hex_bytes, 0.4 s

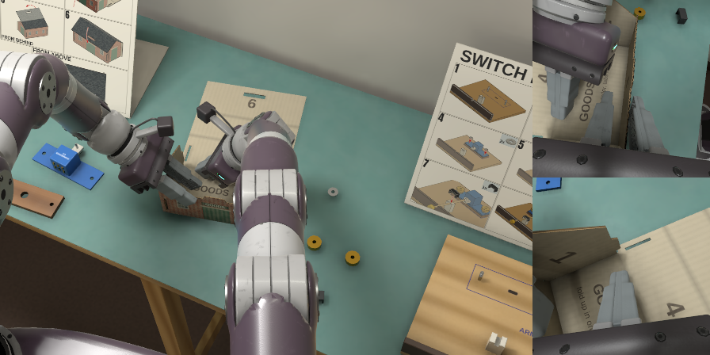R -140 1202 805, -53 80 26, 43 0 90, 0. L -160 1151 729, 66 74 -16, -24 0 -97, 23. Base. Camera 2082, -2 84 55, 100 3 0

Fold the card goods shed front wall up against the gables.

7FE805802800800800FF880E8B07FA7DB80D82AC35800800800
